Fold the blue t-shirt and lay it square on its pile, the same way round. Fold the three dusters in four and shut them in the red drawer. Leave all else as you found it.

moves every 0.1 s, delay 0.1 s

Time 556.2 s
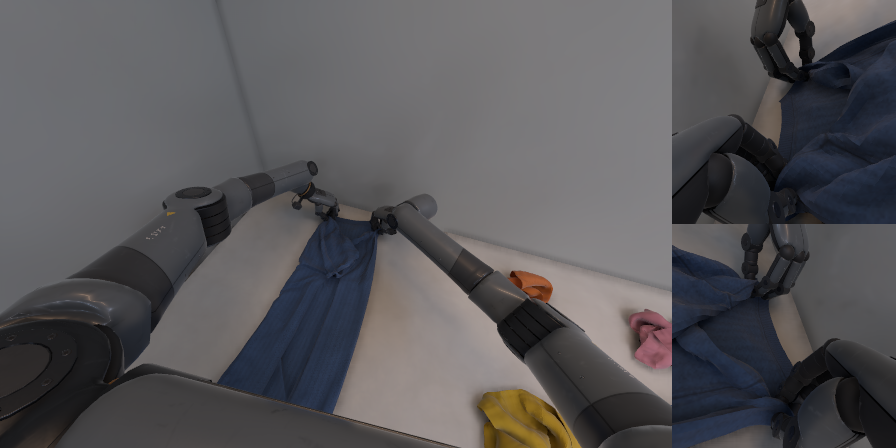C549 R538660379500600500445500583000t518545619i525561624m506562624r486558621e581599276 L489661396500600500403500476000t518455619i525440624m506440624r487443621e440575317 E511549

R499501501t503524487i498480492m500489496r500498500 Lt503476487m500510496
R499501501 Lt503475487r500501500
Rt503525487m500488495 L501501500
Rr500499500 Li498522491r500501500
Lt503475486m500511495r500501500
Rt503526486i498479491 Lr500501500
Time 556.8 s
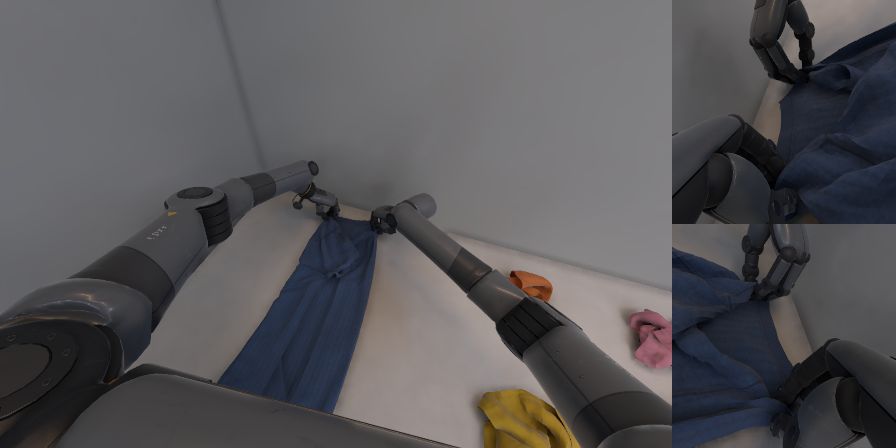C549 R537660379500600500445500583000t518545620i525561624m506561625r487555621e581599277 L490660396500600500403500476000t518455620i525440625m506440624r487446621e440575318 E511549

Li498523490r500501500
Lt504474486m500511495
Rm500487495
hold
Rr500499500 Lm500512495r500501500
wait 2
R499490497 L499490498e486489501
R497479494 L497479495i498524490e473480502
R496473493 L495473492
R495473491 L495473490500500500500t504473485
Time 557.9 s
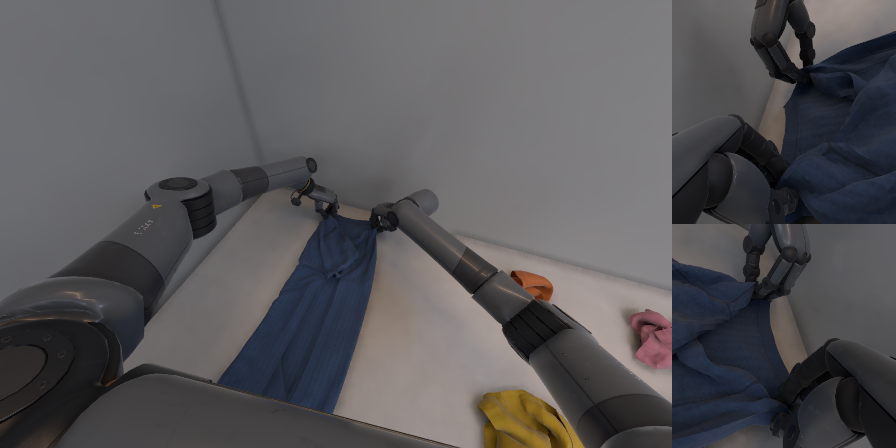C549 R536654377500600500445500583000t518545620i525561624m506561625r487555621e583599275 L489655394500600500403500476000t518455621i525440625m506441625r487447621e434570318 E511549

R495473491502500500500i498478491 L494473490502499500500i498524489m500512495r500501500
R494474490503501499500 L494474490503498499500
R494475489503502499500 L493474489503498499500
R493475488503503499500t503527485m500487494 L492475487503498499500t504472484m500512494e474475491
R492475487503503499500 L492475486503498498500
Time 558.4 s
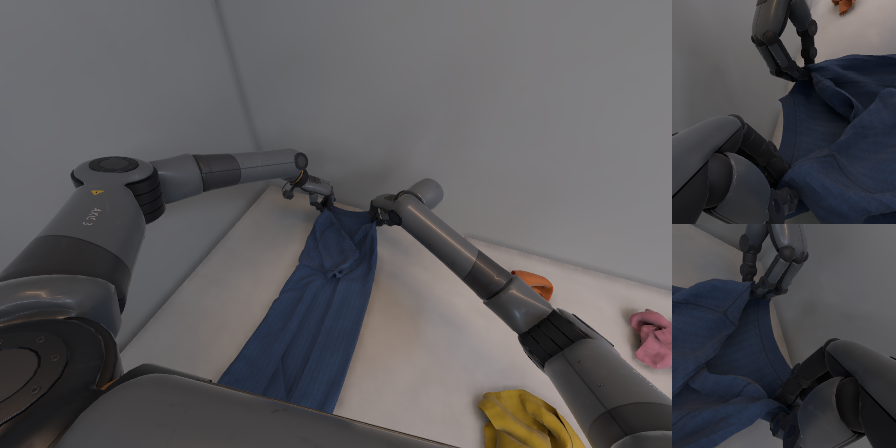C549 R533640372501600504447497585000t518544620i525561625m506561625r487555621e588599272 L486641389501600504404502474000t518455621i525440625m506441625r487448621e418559315 E511549

R492477487503502499500 L492478487503498498500
R495486492502501499500 L495487492
Rr500499500 L499495498
L501500501500500500500
hold
